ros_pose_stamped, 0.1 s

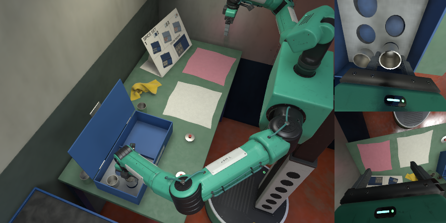R 413 -405 1288, 0 0 -100, 0 100 0, 110. L 632 439 937, -1 1 -100, -100 0 1, 55. Base. Camera 261 881 2135, 23 -58 -78, -93 -36 -1
right_pose: {position: {x: 0.4125, y: -0.4046, z: 1.2881}, orientation: {x: 0.000, y: -1.000, z: -0.001, w: 0.001}}
right_gripper: {position: 0.1100}
left_pose: {position: {x: 0.6318, y: 0.4392, z: 0.9367}, orientation: {x: 0.706, y: -0.709, z: -0.004, w: 0.000}}
left_gripper: {position: 0.0553}
base: {forward: 0.0000, left: 0.0000, turn_left: 0.000}

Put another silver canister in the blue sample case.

right_pose: {position: {x: 0.4126, y: -0.4045, z: 1.2881}, orientation: {x: 0.000, y: -1.000, z: -0.001, w: 0.001}}
left_pose: {position: {x: 0.6307, y: 0.4387, z: 0.9347}, orientation: {x: 0.706, y: -0.708, z: -0.004, w: 0.000}}
left_gripper: {position: 0.0493}
base: {forward: 0.0000, left: -0.0001, turn_left: 0.000}
